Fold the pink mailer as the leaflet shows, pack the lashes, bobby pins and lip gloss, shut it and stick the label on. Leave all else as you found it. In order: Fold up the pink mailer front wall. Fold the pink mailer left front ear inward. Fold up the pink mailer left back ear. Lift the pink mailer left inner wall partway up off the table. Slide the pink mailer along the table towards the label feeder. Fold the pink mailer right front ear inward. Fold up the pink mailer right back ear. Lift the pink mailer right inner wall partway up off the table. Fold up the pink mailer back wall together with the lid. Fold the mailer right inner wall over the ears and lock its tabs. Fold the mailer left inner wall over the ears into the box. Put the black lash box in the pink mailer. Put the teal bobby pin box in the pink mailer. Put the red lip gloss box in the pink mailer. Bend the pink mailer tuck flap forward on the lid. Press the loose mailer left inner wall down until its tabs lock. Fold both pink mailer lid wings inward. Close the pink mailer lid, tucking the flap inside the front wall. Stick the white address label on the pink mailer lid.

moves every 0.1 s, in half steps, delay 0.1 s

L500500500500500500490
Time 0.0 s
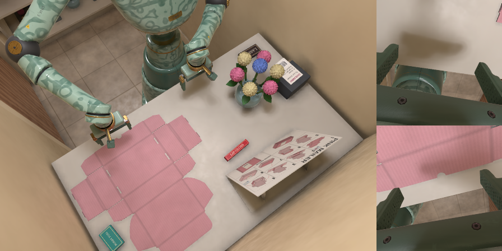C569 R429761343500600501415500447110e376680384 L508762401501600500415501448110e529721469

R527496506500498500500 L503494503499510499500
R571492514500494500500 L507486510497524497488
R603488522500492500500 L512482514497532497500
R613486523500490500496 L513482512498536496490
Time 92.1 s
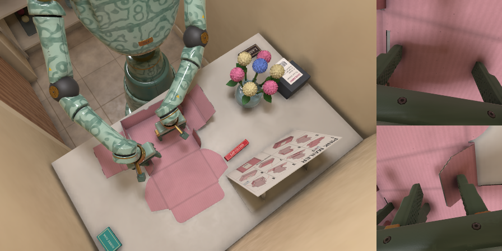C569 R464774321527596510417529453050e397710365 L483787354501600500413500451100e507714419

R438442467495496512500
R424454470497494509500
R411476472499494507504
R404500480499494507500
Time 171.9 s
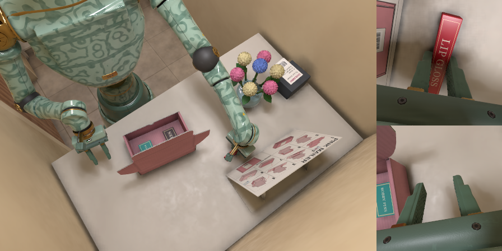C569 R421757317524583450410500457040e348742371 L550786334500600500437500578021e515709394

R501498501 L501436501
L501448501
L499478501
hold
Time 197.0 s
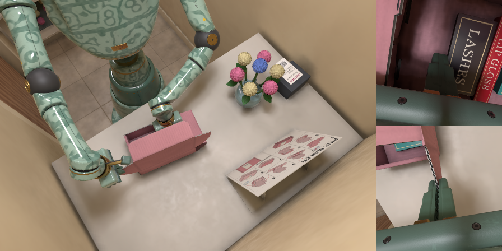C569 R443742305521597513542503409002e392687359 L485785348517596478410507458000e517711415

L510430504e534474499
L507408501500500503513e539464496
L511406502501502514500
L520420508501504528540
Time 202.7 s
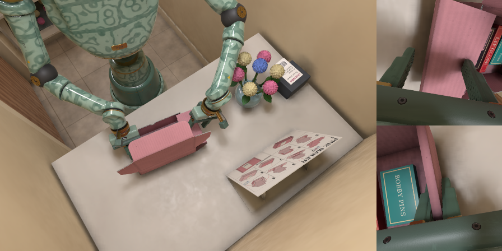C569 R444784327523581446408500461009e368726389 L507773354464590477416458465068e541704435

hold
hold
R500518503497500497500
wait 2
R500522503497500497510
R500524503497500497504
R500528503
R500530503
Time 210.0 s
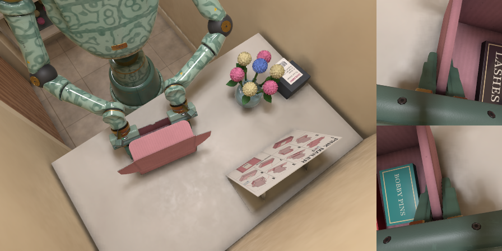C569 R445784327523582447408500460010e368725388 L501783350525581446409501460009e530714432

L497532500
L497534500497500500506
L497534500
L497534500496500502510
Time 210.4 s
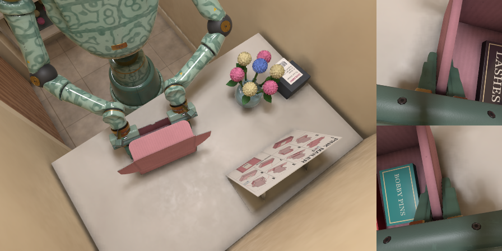C569 R445784327523582447408500460010e369725388 L501783350525581446409501460010e529714432

L497532500496500502503
L500530500
hold
hold
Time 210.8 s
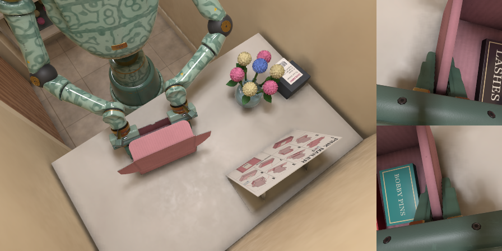C569 R445784327523582447408500460010e368725388 L500784350522582447408499460013e530714432

hold
L501528499493500496487
hold
hold
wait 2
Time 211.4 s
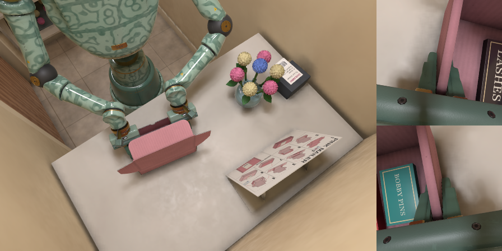C569 R445784328523582447408500460010e368725388 L500784350523582448408500460009e530714432

L499528499491500497500
L499528499491500497510
L499528499491500497505
hold
hold
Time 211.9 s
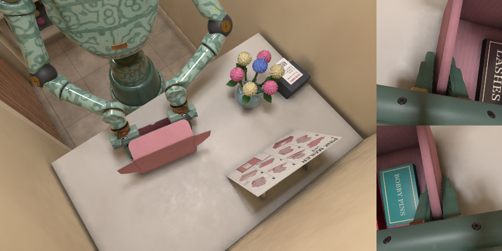C569 R445784328523582447408500460010e368725388 L500784350522582448408500460014e530714432

hold
hold
R499514499494500497505 L501518499
R499512499494500497508 L501508499491498495504
R499502499 L501496499
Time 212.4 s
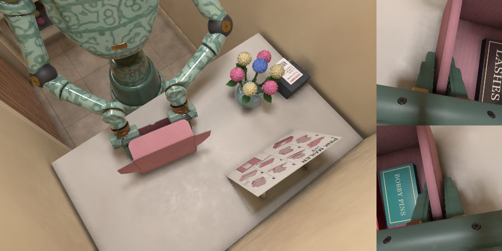C569 R445784328523582447408500460018e368725388 L500784350522582447408499461016e530714432

R497492500 L501488499
R499490499 L500488500
hold
L500498500499500499500
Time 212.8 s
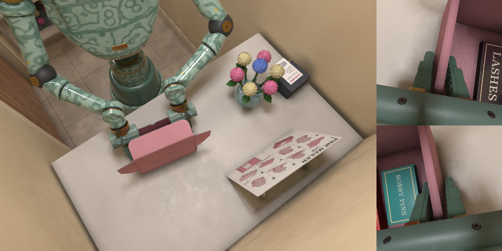C569 R445783327524581446408500460018e367726389 L500782350524580445408500460018e530714433

hold
hold
R499500501
R497496503500500500508 L500498503500500500508
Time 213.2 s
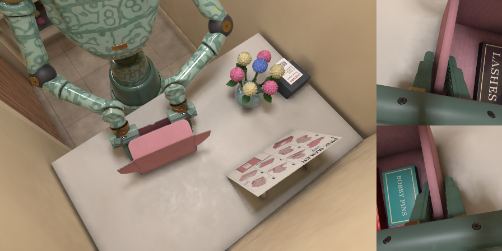C569 R445783327524580445408500460018e367726389 L500781350524580445408500460018e530714433

R496478510501500501500 L496478510501500501500
R495454517503500500504 L494454519503500503504e520486505
R495430520 L492430520500500500500e526482508
R491412516497500500500 L496412519e527480509
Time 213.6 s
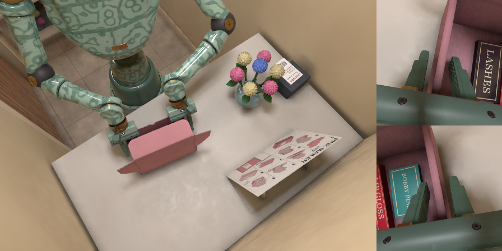C569 R444774330524581446408501460030e364726390 L499773353524580445408500460030e534712435

R479402499497500500500 L513402515e533472511
R470402486 L532400513e541462511
R465412476502494504500 L541412508503506497500e546454510
R465430476503486511503 L541432508508514494503
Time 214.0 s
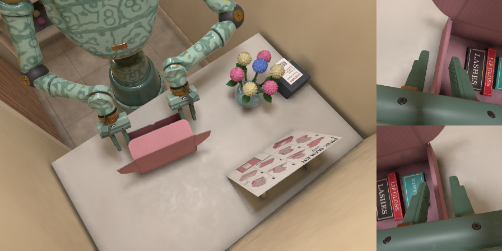C569 R439756329525580445409500459030e361725389 L503755356524580445408500460030e539707437

R472450480505476515500 L533452506514524494500
R481464485506470517500 L526464505517530494500
R485472486508466518500 L520470502520532494500
R488472486508466518500 L518472501520534494500
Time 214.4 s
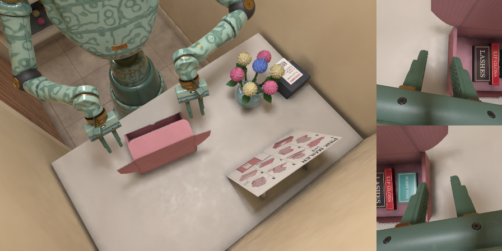C569 R434747326525585453418493444033e357721382 L509746357518584449403507478033e547698438

R491470486508466518500 L515472498517536494500
R492470488506464517503 L514470497517536494503
R494470486508462515500 L515470495517536494500
R497472486508464515500 L512470492515536495500
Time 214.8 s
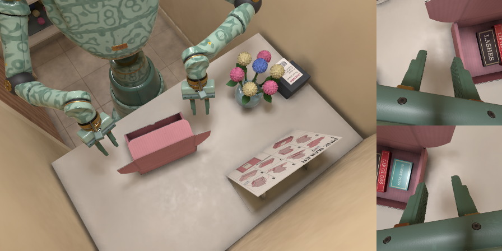C569 R432741323525590464436487424036e357714375 L513739356510590457401513504036e551690437

R499470486508464512500 L511470491514536497500
R504470487506464511500 L511470488513538498500
R505470486507464510500 L508472486513538498500
R508472486507462510503 L505472483513538498503
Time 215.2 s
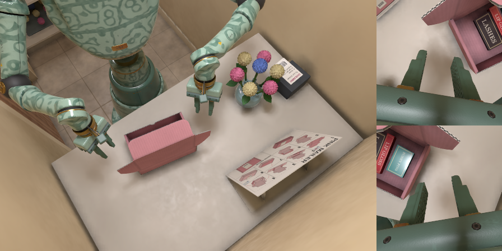C569 R432734320525594475460487409036e358707368 L515733354501594465406513532036e552685435

R509472484507462510500 L504474481511538500500
R512474484506462508500 L504474481510538501500
R515476484507462507500 L503474479510538501500
R516478482509462505500 L503476476510538501500
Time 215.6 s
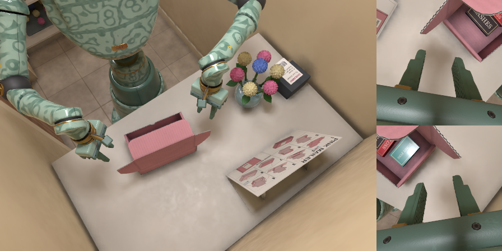C569 R435729316524596487487490401039e363700362 L516728350493596473418510557039e552682430

R518480478507462504500 L503482473509538503500
R516488477506462503500 L505488472507538504500
R518498478506462503500 L505498472506538503500
R519506477507462501500 L506508470504538504500
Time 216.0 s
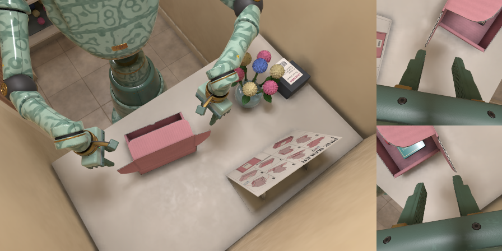C569 R438726311523597500515496401039e371693358 L517725344485597483437504578039e548680423

R522516474507464501500 L506518467504538504500
R522522474506466500500 L507520466503534506500
R513516483503480500500 L505514480502520504500
hold
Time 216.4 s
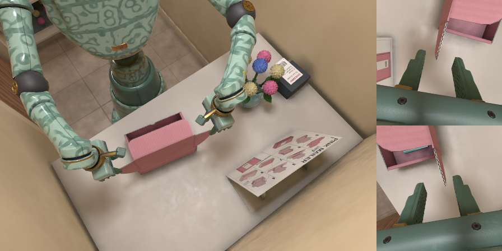C569 R442729306522597511539501408039e384686356 L518728337477597491459499591039e542681415

R499498501499500499500
L499498501
hold
R501504499 L500504500
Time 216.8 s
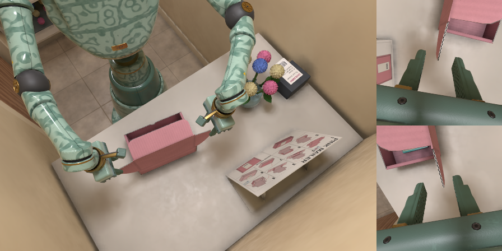C569 R442729306522597511540501408039e385685356 L518728337477597491460499592039e541681414

R500524500 L499524501
R499546501 L499546501
R499558501 L499560501
R500556500 L499554501
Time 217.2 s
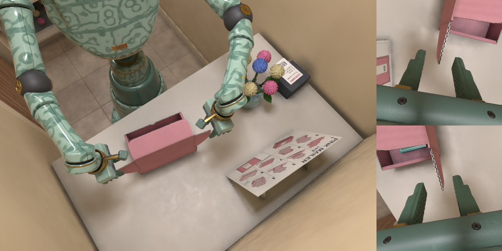C569 R442736306522597511540501408039e386687357 L518735337477597491460499592039e540683414

R499534501 L500534503
R499512501
R499500501
L500498500
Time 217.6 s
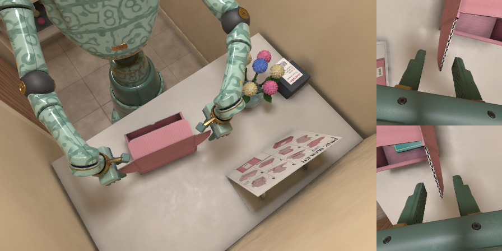C569 R442742306522597511540501408039e387689358 L518741338477597491460499592039e539687414

R499500501500500500461 L500500500500500500461
hold
hold
hold
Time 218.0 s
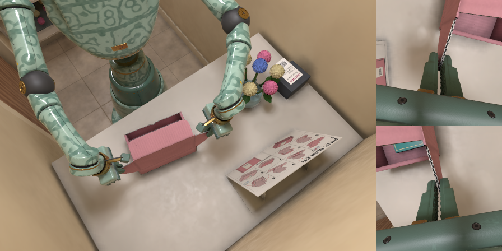C569 R442742306522597511540501408002e387689358 L518741337477597491460499592002e539687414

hold
R500498503500508500500 L499498504500492500500
R499498507500516500500 L496498507500484500500
R496498513499526501500 L492498512500472500500
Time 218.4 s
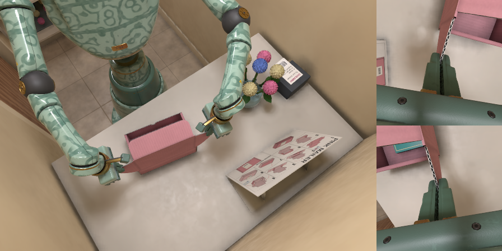C569 R442742306522597510537501407002e386690358 L518741338478597490456499590002e539687415

R495498517497534500500 L489498515501466499500
R495498520500540500500 L488498516501462499500
R498498520500540500500 L488500516501462501500
R499498518500538500500 L488500516501460501500
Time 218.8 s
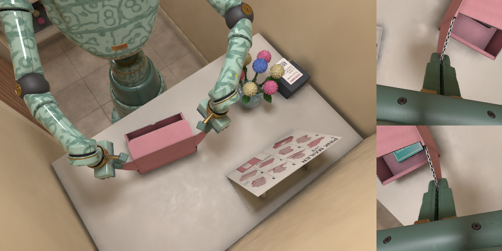C569 R441742309524597504513501401002e380696360 L516741340481597484436500577002e542688419

R499498518500538500500 L485500513501460499500
R501500520500540500500 L485498513501460499500
R502498518500540500500 L483500512501462501500
R505498518500540500500 L485500510501462501500
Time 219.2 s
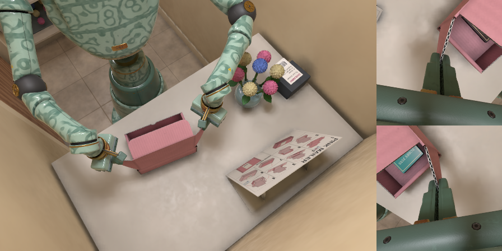C569 R441742313524597497485500401002e375700362 L513741343487597480417501556002e544688422

R505498518500538500500 L483500509501460501500
R506500517500538500500 L482500508503460500500
R506500517500540500500 L482500508503462500500
R509498517500540500500 L482498505500462500500
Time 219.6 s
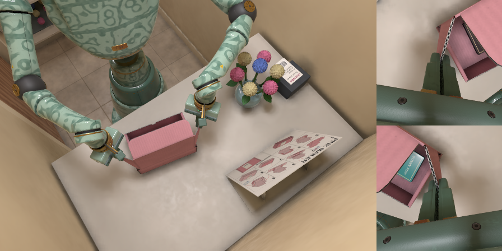C569 R442742316521597490458500409002e373703363 L510741345493597477405500530002e545688423

R511498518499540499500 L482500505500460500500
R510500515499538499500 L482500502500460500500
R512500514501538499500 L480500501501462501500
R512498514501538499500e519510509 L480498501501462501500
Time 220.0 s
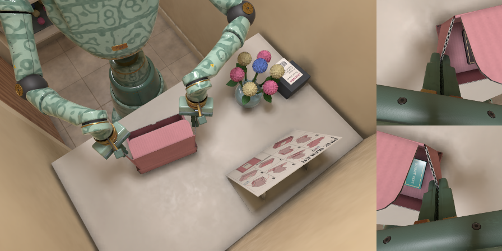C569 R444742320518597484434500425002e373704365 L506741345500597476400501502002e544688421

R515498514500538500500 L482498499501462501500
R515498514499538499500 L482500499500462500500
R516498512499538499500 L481500496499462501500
R516498509500538497500 L481500496499462501500
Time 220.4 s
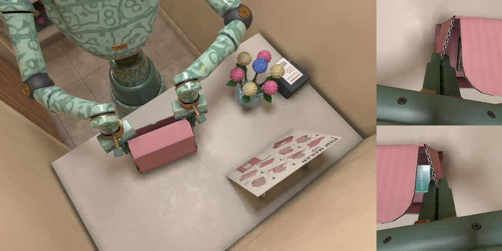C569 R448742322512597479414500449002e379706367 L502741345508597477404501471002e540687416

R515500511499536499500 L481500496497464500500
R504508520487522493500 L483508509486478495500
R493516529474508487500 L485516525474492490500
R484520535467500483500 L484520535467500486500
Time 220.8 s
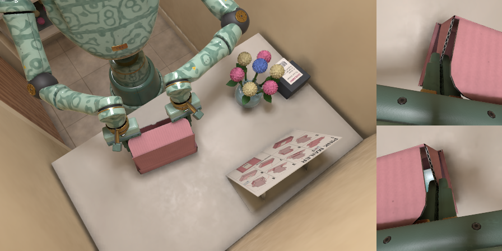C569 R449743325511595471406500465002e380708369 L500742345515595472411500455002e538688415

R484522535465500484500 L484524535467500486500
R488526530465500484500 L486526530467500486500
R488526527467500486500 L487528529468500487500
R490528526467498486500 L488528527468500487500
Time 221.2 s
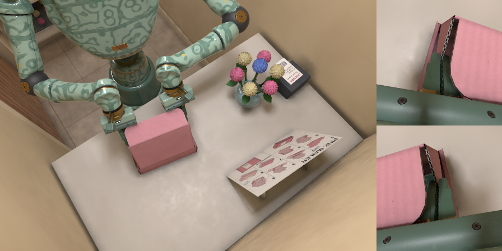C569 R446748331520583449406501465002e367717376 L497747352524583450411499455002e540695423

R488530525467498486500 L488530525467500486500
R490532523465500484500 L491532522467500486500
R491534522467500483500 L491534519467500486500
R492536517468500484500e469512528 L492534517467500486500
